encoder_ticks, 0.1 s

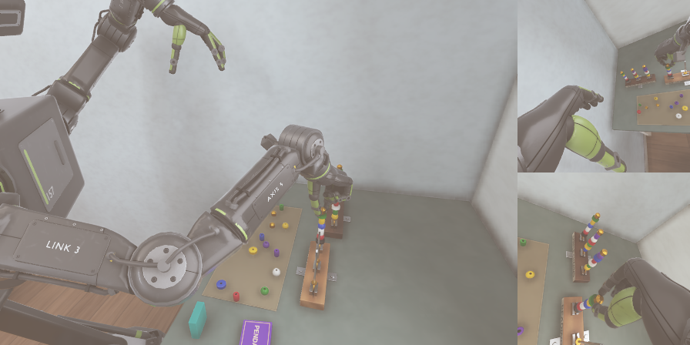R joints 71 19 -48 66 54 -74 3, 660 -110 146, 1 0 -100, 87 50 1, 7, tips 16 31 124, 15 61 126, 7 44 77, -10 40 69, -21 39 62. L joints 137 39 -89 101 -81 96 -117, 425 142 438, 0 0 -100, -100 0 0, 96, tips 15 12 123, 21 -106 124, 4 -106 125, -13 -107 122, -28 -104 102. Torso joints 372. Base. Camera 393 -632 544, 19 86 -47, 97 -24 -4
2853,2269,1504,2798,2667,1202,2077,7,16,31,124,15,61,126,7,44,77,-10,40,69,-21,39,62,3608,2496,1035,3201,1128,3137,711,96,15,12,123,21,-106,124,4,-106,125,-13,-107,122,-28,-104,102,372,0,0,2048

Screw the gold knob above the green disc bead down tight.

2853,2269,1504,2798,2667,1202,2077,12,12,28,124,19,64,126,7,44,76,-10,40,69,-20,39,62,3608,2496,1035,3201,1128,3136,711,96,15,12,123,21,-106,124,4,-106,125,-13,-107,122,-28,-104,102,372,0,0,2048
